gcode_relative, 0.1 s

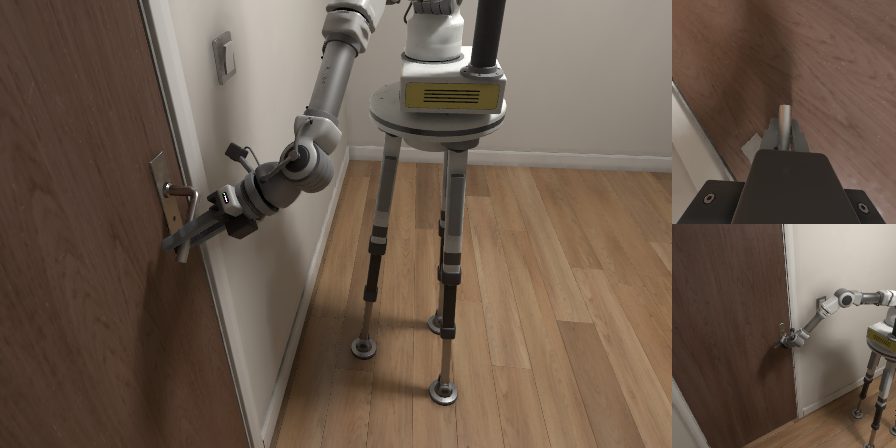R 413 640 963, 85 20 -49, 26 66 71, 16. Camera 70 1165 1386, 14 -81 -57, -99 -15 -3

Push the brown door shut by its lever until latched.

G91 G1 X-0.4 Y2.5 Z2.3 A2.0 B-0.1 C0.0 S0.0
